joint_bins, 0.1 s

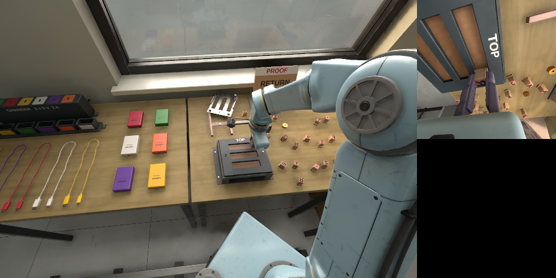R joints -41 28 5 112 -17 47 83, 391 326 92, 1 0 -100, 72 69 1, 18. Torso joints 502. Base. Camera -4 229 628, 45 35 -82, 62 -78 0

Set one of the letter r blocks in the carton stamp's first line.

128 129 128 128 128 127 128 43 128 128 128 128
